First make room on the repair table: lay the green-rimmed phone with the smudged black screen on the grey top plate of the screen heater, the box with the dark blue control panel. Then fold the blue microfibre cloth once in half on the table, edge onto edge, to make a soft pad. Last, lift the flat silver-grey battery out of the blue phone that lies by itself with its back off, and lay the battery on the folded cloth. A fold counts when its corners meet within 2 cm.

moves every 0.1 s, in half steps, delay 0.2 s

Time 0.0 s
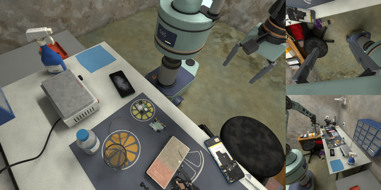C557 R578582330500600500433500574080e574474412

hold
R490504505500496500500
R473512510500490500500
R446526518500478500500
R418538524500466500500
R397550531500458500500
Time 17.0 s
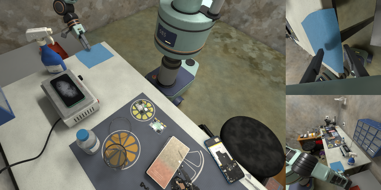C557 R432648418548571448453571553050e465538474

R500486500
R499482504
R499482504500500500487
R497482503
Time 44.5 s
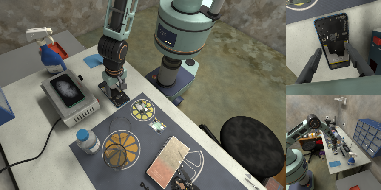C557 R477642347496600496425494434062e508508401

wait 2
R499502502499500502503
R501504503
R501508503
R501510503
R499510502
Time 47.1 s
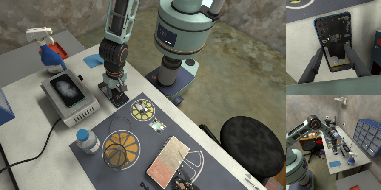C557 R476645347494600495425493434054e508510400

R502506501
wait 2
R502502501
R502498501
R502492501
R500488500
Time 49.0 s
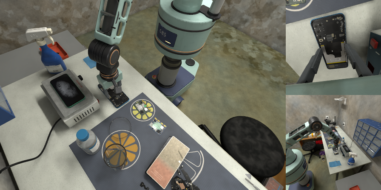C557 R473643345505600504425506434056e502517400

R503504499
R504504501
R504504506
R503504505
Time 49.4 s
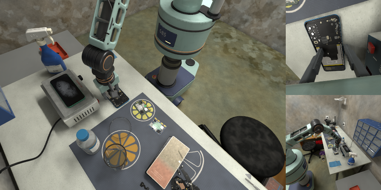C557 R473645344506600506425508434051e502519399

R501504504
R501506503
hold
R501508503
R501508503500500500486
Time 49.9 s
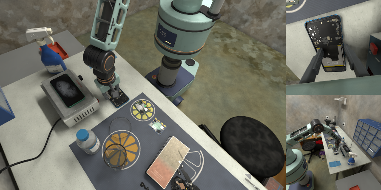C557 R473645344506600506425508434051e502518399

hold
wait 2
R500502500
hold
hold
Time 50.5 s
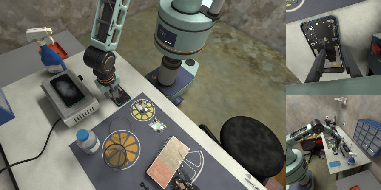C557 R473646345506600506425509434037e501519399

R500494500
R500488500
R500482500
R501478503500500500510
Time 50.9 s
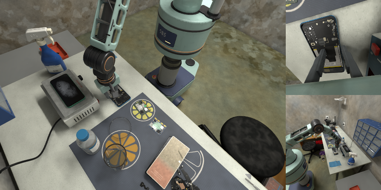C557 R473646344506600506425509434037e502518399

R506482506497500503500
R513488513494500506518
R516490516492500510500
R514490515492500510500
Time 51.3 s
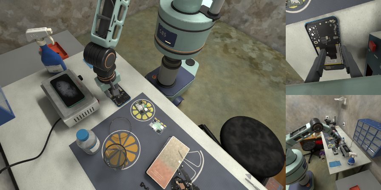C557 R474643345505600504425506434040e503515401

R509494509
R506496506
R506500502
hold
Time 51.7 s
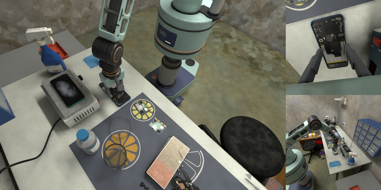C557 R476642347500600501425501434055e505510401

R502498501
hold
hold
hold
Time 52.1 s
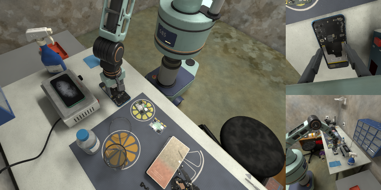C557 R476642347500600501425501434055e506510401

hold
R501500498
hold
R501500498
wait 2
R504502506494498506509
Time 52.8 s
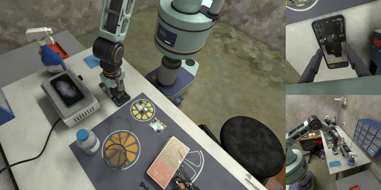C557 R476642347500600501425501434055e506510401

R509506509490498511500
R509508509491498509500
R504510506
R499512502
R499510502
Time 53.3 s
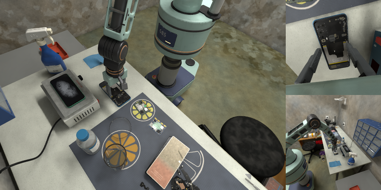C557 R478643348495600496426494433064e508508401

R502506501
R502506501
hold
hold
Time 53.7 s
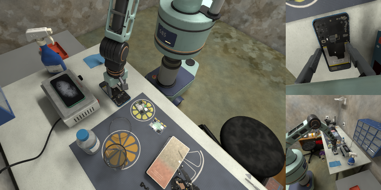C557 R477644348495600496426494433064e507509401

hold
R502504501
hold
R500504500500500500497
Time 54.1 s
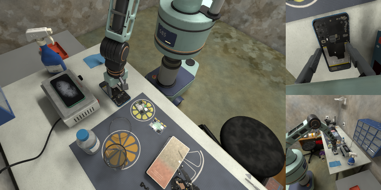C557 R477644349495600495426493433063e507509401

hold
R502506501
hold
R502504501
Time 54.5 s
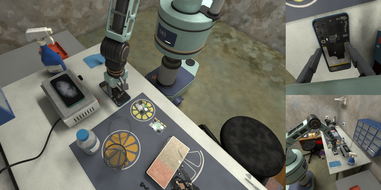C557 R477645348494600495426492433062e508508401

hold
R500504500
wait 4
R500504500501500498494
hold
hold
hold
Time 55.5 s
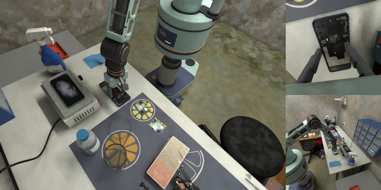C557 R477645348495600495426493433061e507509401

hold
hold
hold
hold
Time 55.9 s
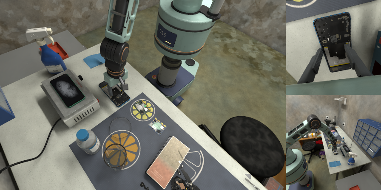C557 R477645348495600495426493433054e507509401

R502500501
R501496503
R499494502
R499492502
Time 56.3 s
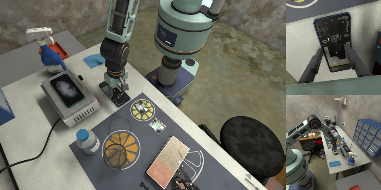C557 R478645348495600495426493433055e507509401

R500490500500498500506
R500488500
R501488498503500499500
R497490495506500496500
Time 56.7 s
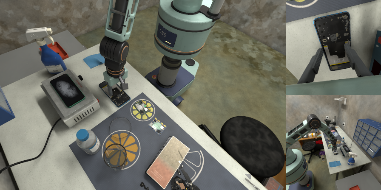C557 R477643349495600495426493433055e507508401

R496490492507500492500
R494492494507500492500
R494492498506500494500
R498496499503500497500
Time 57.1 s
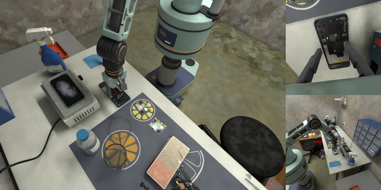C557 R477642348499600499426499433061e506509402

hold
hold
R504506501494500506504
R508510503490500511500
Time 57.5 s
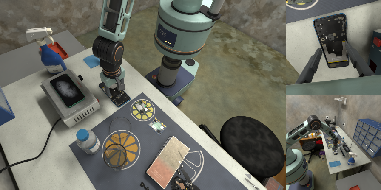C557 R476641347500600500426500433061e505510402

R507512504
R503510503
R499512502
R502510501
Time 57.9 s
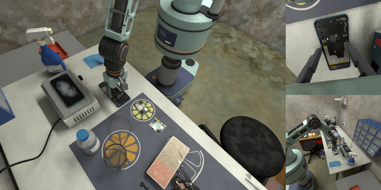C557 R477644348495600496426494433065e507508401

R502508501
R503506499
R503506499500500500500
R503506499500500500495
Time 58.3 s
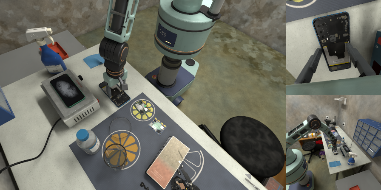C557 R477644348495600496426493433064e507509401

hold
R502508501
hold
hold
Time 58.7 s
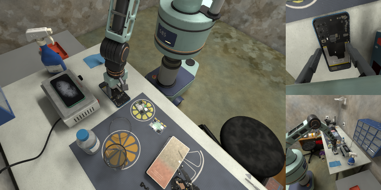C557 R477645348494600495426492433064e508509400

hold
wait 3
R499506502501500498493
hold
hold
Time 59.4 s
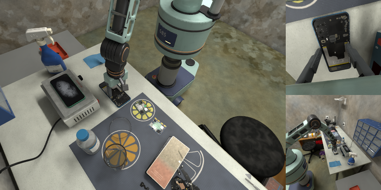C557 R477645348494600495426492433060e507509400

hold
R502504501503500499497
hold
hold
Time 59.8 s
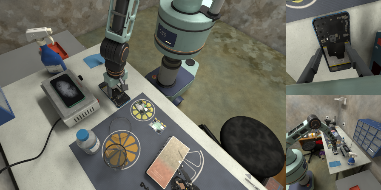C557 R477645348494600495426492433058e507509401

hold
R500500500500500500500
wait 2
R500500500500500500507
hold
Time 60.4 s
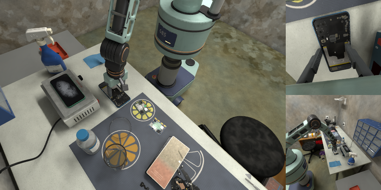C557 R477645348494600495426492433057e508509400

hold
R500496500
R500494500
R500488500
R499486502
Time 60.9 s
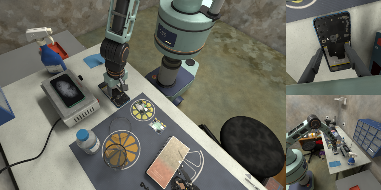C557 R477645348494600495426492433055e508509400

R498488499503500497500
R495494496506500494500
R492498491508498490500
R492498493507498492500
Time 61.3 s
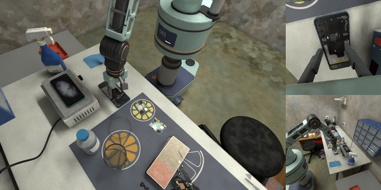C557 R477643347496600497426494433055e507508401

R493496496504498493500
hold
hold
hold
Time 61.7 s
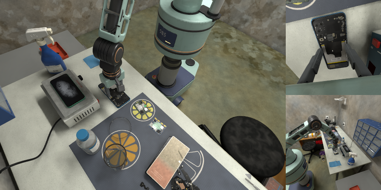C557 R475642346500600500427500432055e504511402

R500502500500504500500
R500506500500506500500
R500510500
R502512501
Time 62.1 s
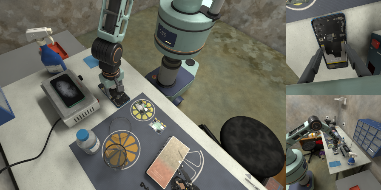C557 R475643346500600500426500433055e504511401

R502510501
R500510500
hold
hold
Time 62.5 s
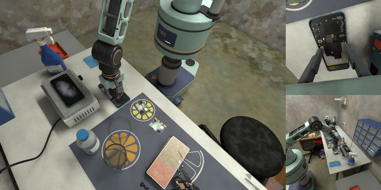C557 R475644346500600500425500434055e504512401

R502508501
R500508500500500500495
hold
R500510500500500500490
R500510500500500500490
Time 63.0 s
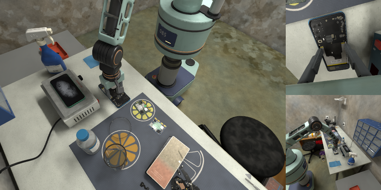C557 R475645346500600500425500434054e504513401

R500512500500500500490
R500506500500500500503
hold
hold
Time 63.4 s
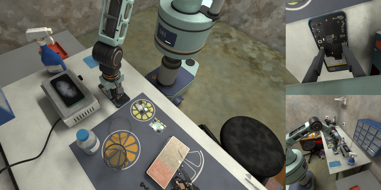C557 R475645346500600500425501434044e504513400

hold
R500506500499500502494
R502506501499500502494
hold
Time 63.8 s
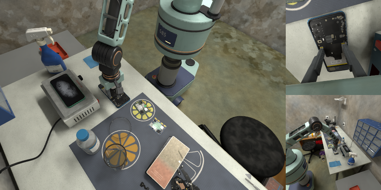C557 R475645346500600500425501434045e504513400

hold
hold
hold
hold
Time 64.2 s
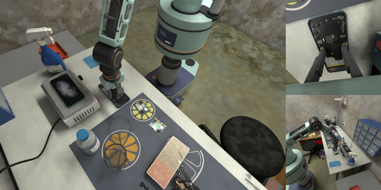C557 R475646346500600500425500434038e504513400

hold
R500500500
R500496500
R500492500
R500488500500500500508
hold
R500492500
hold
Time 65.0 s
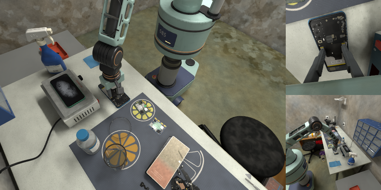C557 R475644346500600500425500434039e504512401

hold
hold
hold
hold
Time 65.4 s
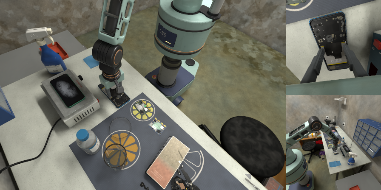C557 R475644346500600500425500434047e505512401

hold
hold
hold
hold
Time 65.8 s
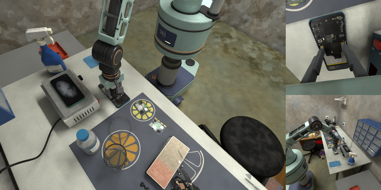C557 R475644346500600500425500434047e504512401

hold
R503500499
hold
R500504500
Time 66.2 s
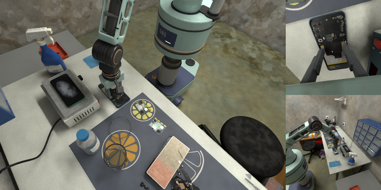C557 R475644346500600500425500434047e504512401

R499506502
R499508504
R499508502
R499506502
